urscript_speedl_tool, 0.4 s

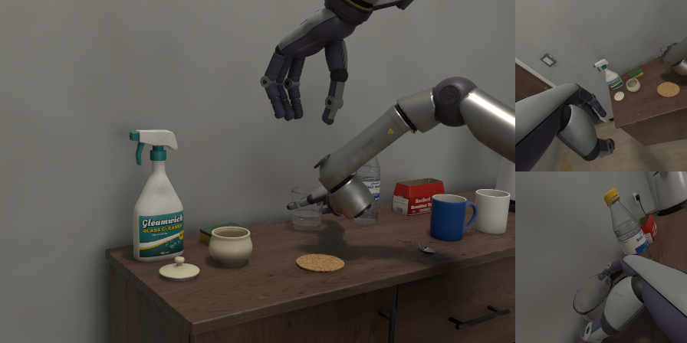R 132 403 1539, -68 39 62, 68 1 74, 93, tips 16 -3 137, 28 106 138, 5 107 138, -17 107 134. L 79 109 932, 0 100 0, 75 0 -66, 44, tips 17 -21 137, 25 -81 138, 5 -82 138, -15 -83 134. Camera 465, 1 21 98, 100 -2 0

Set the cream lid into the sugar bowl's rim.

speedl(in_tool([0.017, 0.001, -0.104, 0.00, 0.00, 0.00]), a=5) # right
rq_move(29) # right
set_thumb([0.000, 0.000, 0.000]) # right
set_index([0.000, 0.000, 0.000]) # right
set_middle([0.000, 0.000, 0.000]) # right
set_ring([0.000, 0.000, 0.000]) # right
speedl(in_tool([0.010, -0.114, 0.022, 0.01, -0.05, -0.26]), a=5) # left
rq_move(149) # left
set_thumb([0.000, 0.000, 0.000]) # left
set_index([0.000, 0.000, 0.000]) # left
set_middle([0.000, 0.000, 0.000]) # left
set_ring([0.000, 0.000, 0.000]) # left
